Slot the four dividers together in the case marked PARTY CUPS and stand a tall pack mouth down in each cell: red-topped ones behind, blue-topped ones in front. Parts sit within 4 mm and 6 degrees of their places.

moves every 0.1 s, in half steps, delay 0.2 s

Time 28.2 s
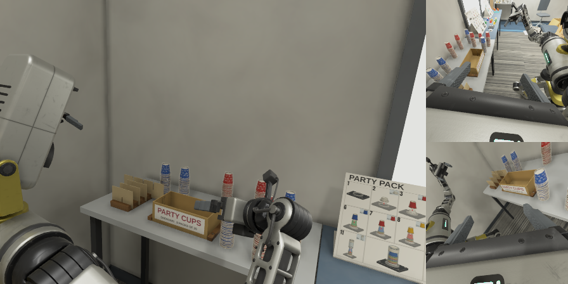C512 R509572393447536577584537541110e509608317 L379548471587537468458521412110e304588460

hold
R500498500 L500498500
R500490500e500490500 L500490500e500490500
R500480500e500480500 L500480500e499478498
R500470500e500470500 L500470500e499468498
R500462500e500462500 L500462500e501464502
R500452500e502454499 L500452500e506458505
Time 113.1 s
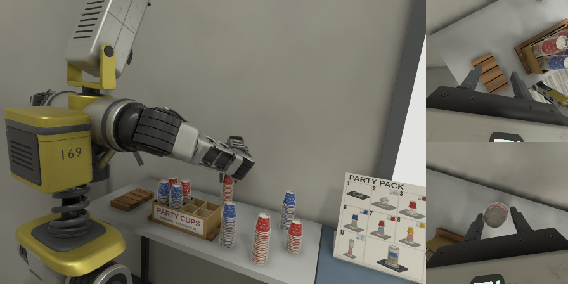C512 R527608530497592540600500507053e523555436 L428588527538591516539500408063e336531509

R500510500
hold
hold
R500500500500500500496
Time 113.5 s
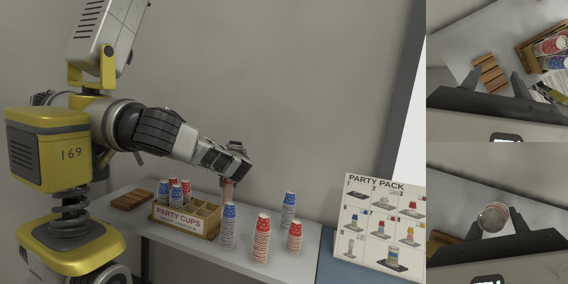C512 R528611530497592540600500507053e522556436 L428588527538591516539500408063e336531509

hold
hold
R500500500500500500496
hold
R500500500500500500496
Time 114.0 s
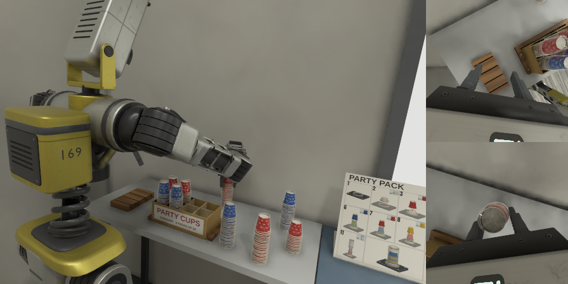C512 R528611530497592540600500507049e522556436 L428588527538591516539500408063e336531509

hold
R500500500500500500506
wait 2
R500484500
R500468500
R499444498
R496428495
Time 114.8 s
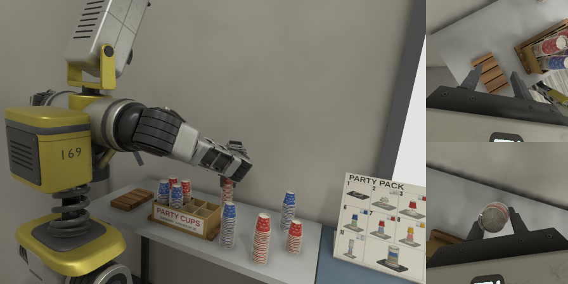C512 R527610530497592540600500507048e523555436 L428588527538591516539500408063e336531509

R488416484
R477414470
R459428451500492500500
R445450436500484500500
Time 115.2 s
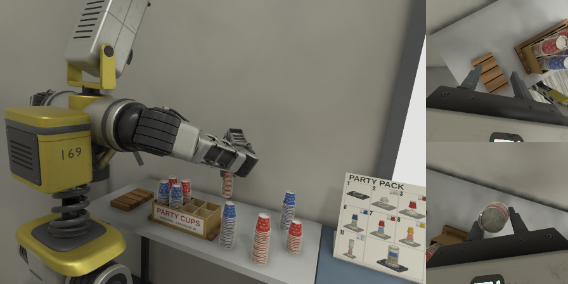C512 R526593527498591540600500507048e529549432 L428588527538591516539500408063e336531509

R437476425498482501500
R435494419498484501500
R432504419498484501500
R432508419498484501500
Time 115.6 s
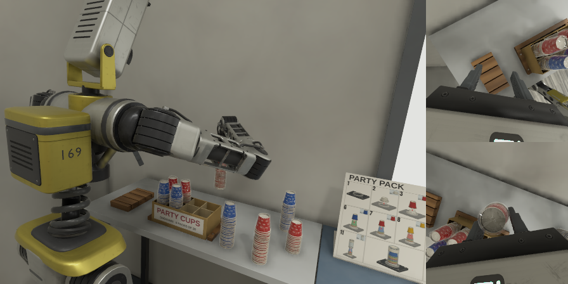C512 R514583513494591540599499517048e535550421 L428588527538591516539500408063e336531509

R434508422498484501500
R442508428498486501500e506518462
R456508446497490502500
R470506465498494501500
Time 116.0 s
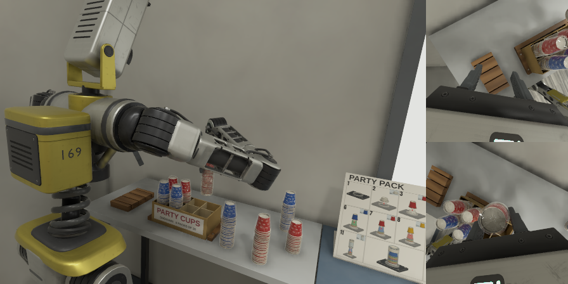C512 R500584496490591540596499528048e538554412 L428588527538591516539500408063e336531509

R484502482
hold
hold
hold
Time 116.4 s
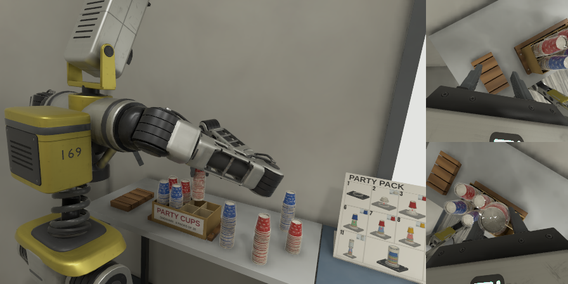C512 R495585490488591539595499531048e539555410 L428588527538591516539500408063e336531509

R500514500498498501500
R500528500
R500538500
R500546500
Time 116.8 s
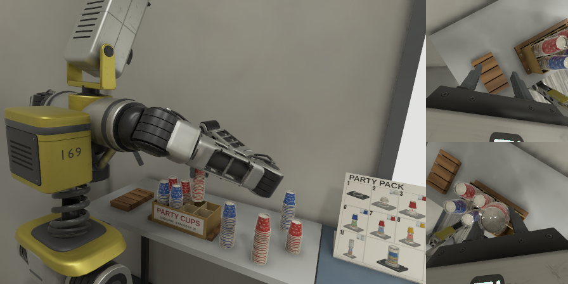C512 R495588490487592537595500532048e538556409 L428588527538591516539500408063e336531509

R500558500
R500566500
R500564500
R500554500
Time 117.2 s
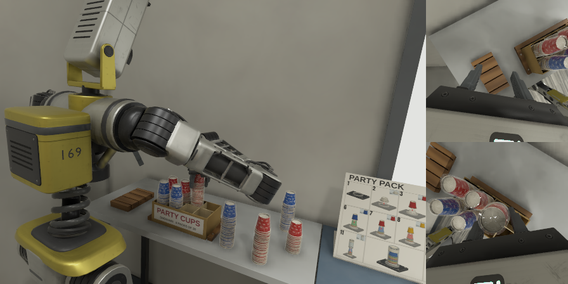C512 R495598490487592537595500532048e537559407 L428588527538591516539500408063e336531509

R500540500
R500528500
R500514500
hold
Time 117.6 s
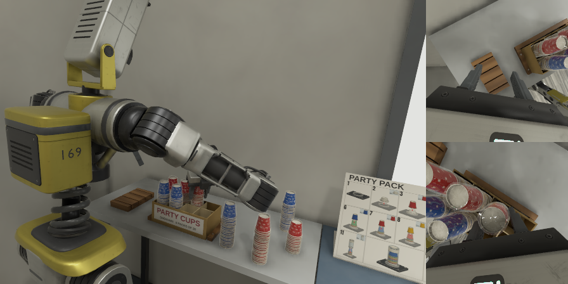C512 R495610490487592537595500532048e535564405 L428588527538591516539500408063e336531509

hold
R500500500500500500515
hold
hold
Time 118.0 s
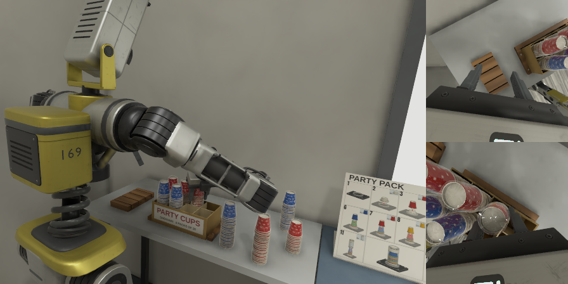C512 R495610490487592538595500532062e535564405 L428588527538591516539500408063e336531509

hold
R500490500
R500474500
R500446500500502500500
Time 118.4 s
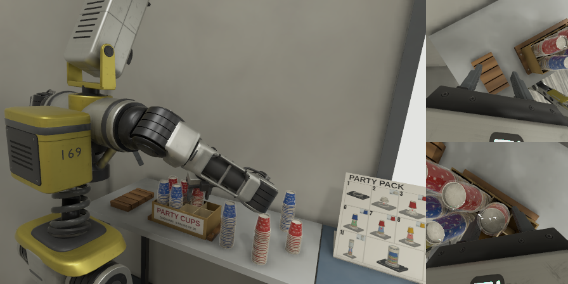C512 R495610490487592538595500532063e535564405 L428588527538591516539500408063e336531509

R500420500500506500500
R508408491497514500506
R522414476494526499500
R539442452493532501500
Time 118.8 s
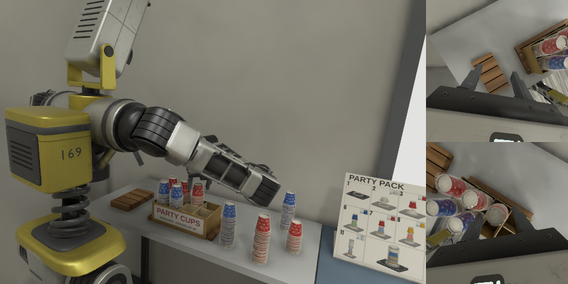C512 R495596490488592538596500529064e537560407 L428588527538591516539500408063e336531509

R556480429493532501500
R568506415494532499500
R570512411494532499500
R568514412494530499500
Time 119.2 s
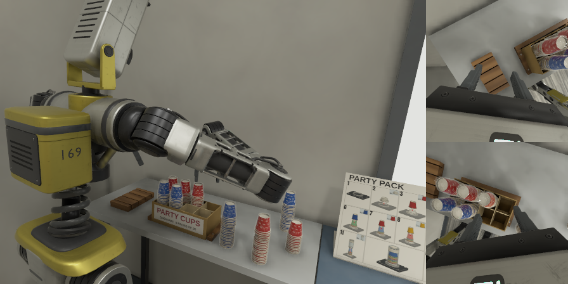C512 R507587475498593535600501503069e542553394 L428588527538591516539500408063e336531509

R565514414493530501500
R557510426494524499500
R541506448497518500500
R522506470497510500500
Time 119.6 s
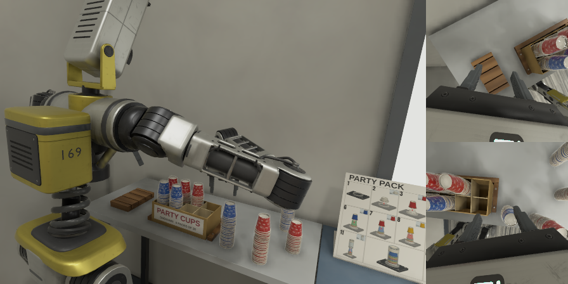C512 R521590457506595531598500482069e543544373 L428588527538591516539500408063e336531509

R510502487
hold
hold
hold
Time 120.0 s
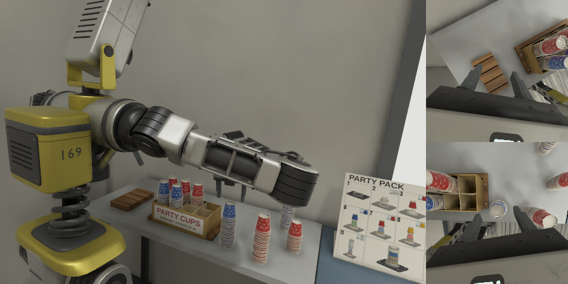C512 R524590453507595530597500477069e543541368 L428588527538591516539500408063e336531509

R500516503500502500496
R499534506
R499554506500500500496
R500566503
R500564500500500500496
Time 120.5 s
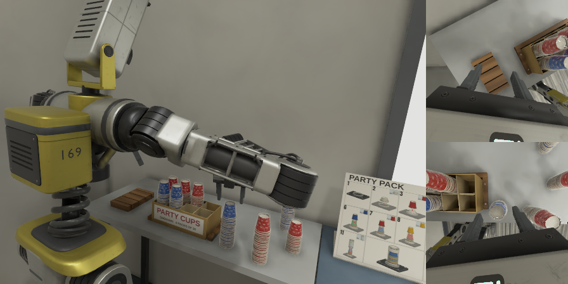C512 R524595454507595530597500476061e543544369 L428588527538591516539500408063e336531509

R500554500
R500540500500500500496
R499530498
R500516500
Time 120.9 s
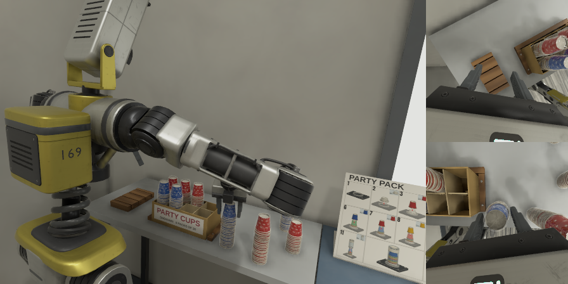C512 R524607454507595530597500477057e542547369 L428588527538591516539500408063e336531509

hold
hold
R500500500500500500496
hold
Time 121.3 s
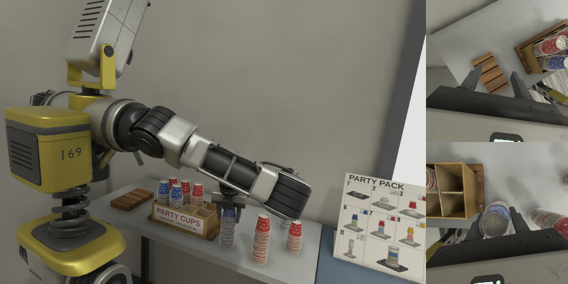C512 R524611454507595530597500477053e541549369 L428588527538591516539500408063e336531509

R500500500500500500496
hold
R500500500500500500496
hold
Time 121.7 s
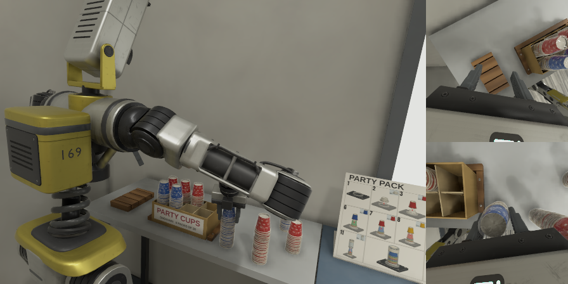C512 R524611454507595530597500477048e541549369 L428588527538591516539500408063e336531509

R500500500500500500506
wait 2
R500486500
R500468500
R500448500500494500500
R500432500500486500500
R498416501500480500500e511458494
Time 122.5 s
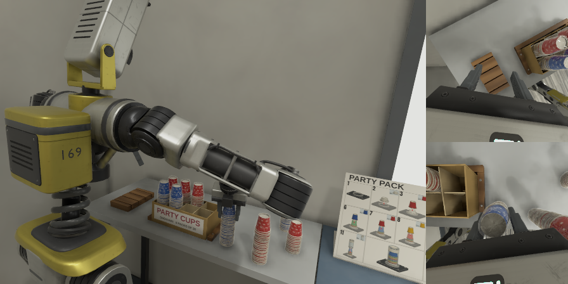C512 R524606454507595530597500477048e542546369 L428588527538591516539500408063e336531509

R495408504500476500500e510462503
R478420514500474500500e509490521
R456442529500472500500e508518549
R435472543500474500500e507534575 L500500500
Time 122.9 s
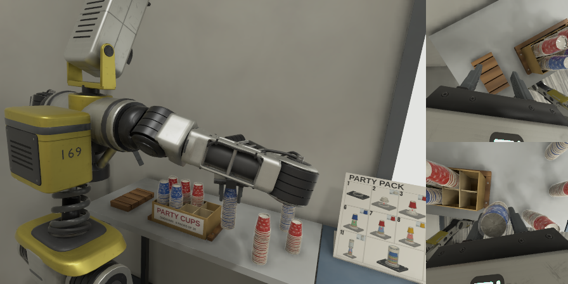C512 R523590454503595531600500490048e543540369 L428588527538591516539500408063e336531509

R421496551500476500500
R415508553500476500500
R415510553500476500500
R420508550500478500500
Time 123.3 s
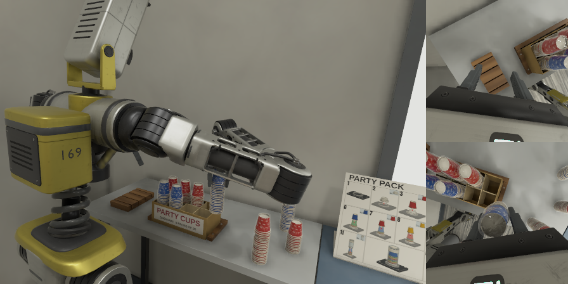C512 R508583464497595530599500512048e544549389 L428588527538591516539500408063e336531509

R426508545501480502500
R446506534501484502500
R464504523500488500500
R483500511
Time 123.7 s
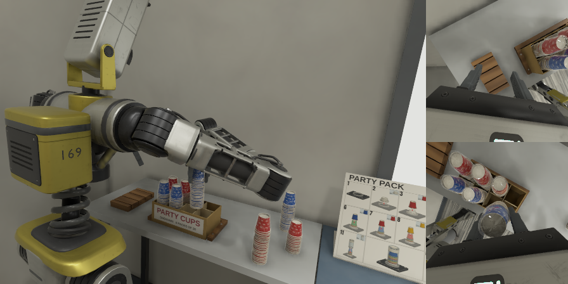C512 R491585474491595529596500528048e540555406 L428588527538591516539500408063e336531509

R494500502
hold
hold
R501514502
